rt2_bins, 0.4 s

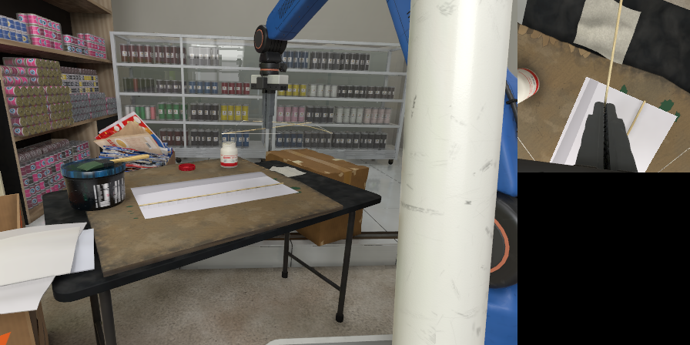R 944 206 196, 1 0 -100, -76 -65 0, 2. Camera -115 324 327, 96 -8 -27, -8 -100 3

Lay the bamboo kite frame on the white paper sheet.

0 71 180 122 128 128 98 255
